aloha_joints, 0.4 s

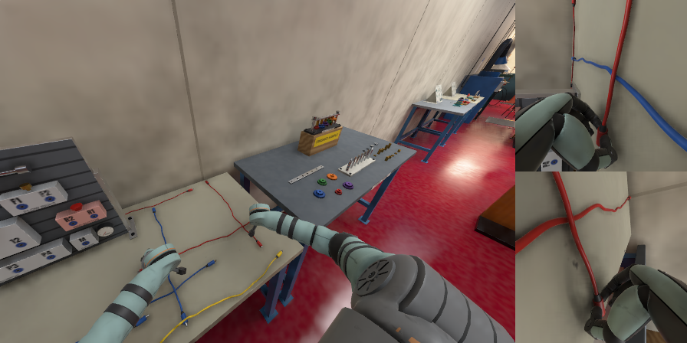R joints 22 44 -27 86 22 -79 50, 514 -436 3, -4 -57 -82, 100 -7 0, 3, tips 15 27 90, 15 49 91, 5 37 60. L joints 48 1 -47 58 12 -93 64, 562 52 1, 10 57 -82, -98 18 0, 3, tips 15 -27 89, 15 -48 91, 6 -36 60. Torso joints 292. Base. Head -38 31. Camera 105 -57 639, 64 -52 -57, -61 -79 5
[0.840, 0.018, -0.828, 1.007, 0.206, -1.623, 1.111, 0.03, 0.015, -0.027, 0.089, 0.015, -0.048, 0.091, 0.006, -0.036, 0.060, 0.388, 0.764, -0.475, 1.504, 0.383, -1.380, 0.869, 0.04, 0.015, 0.027, 0.090, 0.015, 0.049, 0.091, 0.005, 0.037, 0.060, 0.292, 0.000, 0.000, 0.000, -0.656, 0.541]

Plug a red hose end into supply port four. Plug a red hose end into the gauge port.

[0.793, 0.090, -0.796, 1.212, 0.266, -1.695, 1.005, 0.00, 0.015, -0.030, 0.089, 0.015, -0.046, 0.090, 0.006, -0.036, 0.056, 0.377, 0.798, -0.463, 1.632, 0.463, -1.435, 0.804, 0.00, 0.015, 0.034, 0.088, 0.016, 0.041, 0.088, 0.006, 0.037, 0.055, 0.292, 0.000, 0.000, 0.000, -0.656, 0.541]
